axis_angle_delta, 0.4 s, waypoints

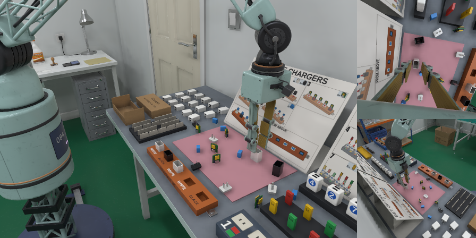R 852 -187 70, -3 0 -100, -89 -45 2, 37. Base. Camera 574 -895 536, 3 89 -45, 100 -6 -5

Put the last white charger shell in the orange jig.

position: 0.0 0.1 -2.4; rotation: -0.02 -0.95 0.30 1.6
base: 0.0 0.0 0.0
